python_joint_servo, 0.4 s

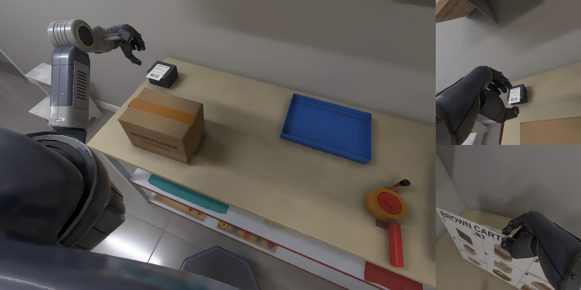R joints 67 65 -54 65 24 -68 87, 581 -632 320, 58 4 -82, 1 -100 -4, 0, tips 18 42 124, 27 55 124, 2 52 125, -12 50 121, -27 53 109. L joints 71 52 -39 85 47 -67 1, 557 518 348, 37 -5 -93, -88 -32 -34, 40, tips 15 -19 125, 21 -74 126, 4 -74 126, -13 -75 122, -28 -77 109. Torso joints 746. Base. Head 24 57. Camera 98 28 744, 50 23 -84, 41 -91 0
right.servo_j([1.168, 1.142, -0.948, 1.141, 0.420, -1.189, 1.519])
right.gripper.move(0.000)
right.move_thumb(0.018, 0.042, 0.124)
right.move_index(0.027, 0.055, 0.124)
right.move_middle(0.002, 0.052, 0.125)
right.move_ring(-0.012, 0.050, 0.121)
right.move_little(-0.027, 0.053, 0.109)
left.servo_j([1.235, 0.914, -0.689, 1.480, 0.820, -1.162, 0.025])
left.gripper.move(0.040)
left.move_thumb(0.015, -0.019, 0.125)
left.move_index(0.021, -0.074, 0.126)
left.move_middle(0.004, -0.074, 0.126)
left.move_ring(-0.013, -0.075, 0.122)
left.move_little(-0.028, -0.077, 0.109)
torso.move(0.746)
base.move(0.000, 0.000, 0.000)
head.move(0.421, 0.988)

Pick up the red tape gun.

right.servo_j([1.170, 1.088, -0.959, 1.132, 0.381, -1.140, 1.528])
right.move_thumb(0.015, 0.074, 0.105)
right.move_index(0.020, 0.038, 0.115)
right.move_middle(0.005, 0.040, 0.119)
right.move_ring(-0.012, 0.044, 0.118)
left.move_middle(0.004, -0.074, 0.125)
left.move_ring(-0.012, -0.075, 0.121)
